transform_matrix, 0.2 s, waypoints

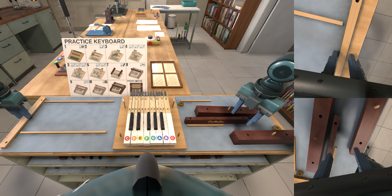R 399 -362 105, 0 1 -100, -87 -48 -1, 51. L 450 549 42, -1 0 -100, 0 100 0, 27. Base. Head 0 45. Camera 111 0 488, 71 0 -70, 0 -100 0
right matrix: 0.484 -0.875 0.005 0.399 -0.875 -0.484 0.007 -0.362 -0.004 -0.007 -1.000 0.105; gripper: 0.051
left matrix: -1.000 0.000 -0.008 0.450 0.000 1.000 -0.001 0.549 0.008 -0.001 -1.000 0.042; gripper: 0.027
base: 0.000 0.000 0.000
head: 0.001 0.780

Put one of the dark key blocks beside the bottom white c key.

right matrix: 0.258 -0.966 -0.003 0.383 -0.966 -0.258 0.007 -0.417 -0.007 0.001 -1.000 0.105
